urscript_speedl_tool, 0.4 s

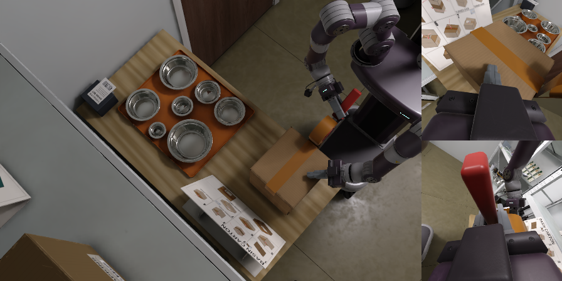R 390 1500 567, 43 26 -86, -48 -74 -47, 26. L 274 1580 355, -85 52 8, 9 0 100, 0. Base. Camera 2649, -6 95 30, 100 7 0

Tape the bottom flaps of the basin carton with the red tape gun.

speedl(in_tool([-0.021, 0.091, 0.010, 0.22, 0.00, 0.47]), a=5) # right
rq_move(254) # right
speedl(in_tool([0.000, -0.001, 0.001, 0.00, 0.00, 0.00]), a=5) # left
rq_move(255) # left
set_base([0.000, 0.000, 0.000])
